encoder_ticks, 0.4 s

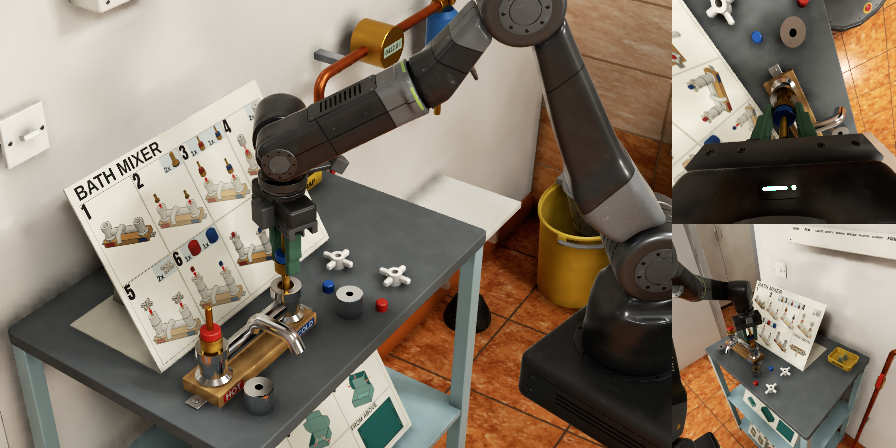R joints -47 37 81 0 62 -31, 462 329 126, 0 0 -100, -98 21 -1, 30. Torso joints 470. Base. Camera -501 1161 1046, 59 -58 -56, -70 -72 0
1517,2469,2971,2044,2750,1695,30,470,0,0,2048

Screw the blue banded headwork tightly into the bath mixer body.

1517,2482,2981,2044,2728,1696,20,470,0,0,2048
